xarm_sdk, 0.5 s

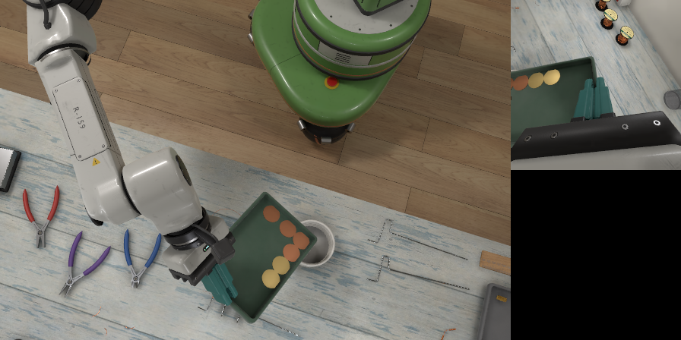R 651 612 203, -3 73 -69, 85 38 37, 5. Camera 615 653 1007, -12 -24 -96, -89 45 0
arm.set_servo_cartesian([650.9, 611.6, 202.7, 151.7, -38.8, 132.6])
arm.set_gripper_position(45)

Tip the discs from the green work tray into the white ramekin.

arm.set_servo_cartesian([677.9, 568.4, 156.5, 174.2, -44.2, 106.7])
arm.set_gripper_position(0)
